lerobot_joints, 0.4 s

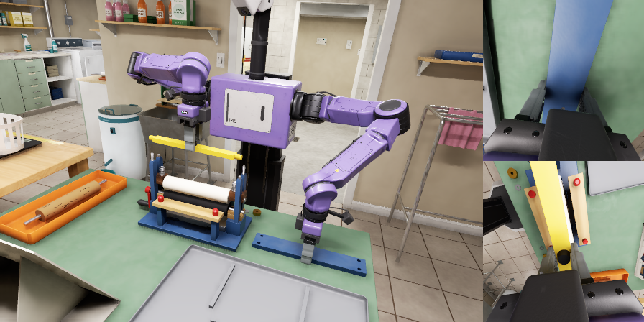R joints 114 21 84 88 -30 -115 14, 487 -32 275, 0 -1 -100, 100 1 0, 25. L joints 112 62 44 103 -65 -73 -30, 478 340 12, 0 0 -100, -100 -6 0, 56. Torso joints 724. Base. Camera 1193 381 586, -86 -32 -40, -37 93 6
{"right_j1.pos": 114.2, "right_j2.pos": 21.3, "right_j3.pos": 83.8, "right_j4.pos": 88.0, "right_j5.pos": -29.6, "right_j6.pos": -115.4, "right_j7.pos": 13.9, "right_grip.pos": 27, "left_j1.pos": 111.8, "left_j2.pos": 61.6, "left_j3.pos": 43.8, "left_j4.pos": 103.4, "left_j5.pos": -65.4, "left_j6.pos": -72.9, "left_j7.pos": -29.8, "left_grip.pos": 59, "t1.pos": 723.6, "forward.pos": 0.0, "left.pos": 0.0, "turn_left.pos": 0.0}

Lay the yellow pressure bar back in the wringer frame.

{"right_j1.pos": 108.9, "right_j2.pos": 20.6, "right_j3.pos": 83.4, "right_j4.pos": 90.2, "right_j5.pos": -36.8, "right_j6.pos": -110.0, "right_j7.pos": 11.0, "right_grip.pos": 17, "left_j1.pos": 111.6, "left_j2.pos": 61.6, "left_j3.pos": 43.9, "left_j4.pos": 103.3, "left_j5.pos": -65.5, "left_j6.pos": -72.7, "left_j7.pos": -30.1, "left_grip.pos": 49, "t1.pos": 723.9, "forward.pos": 0.0, "left.pos": 0.0, "turn_left.pos": 0.0}
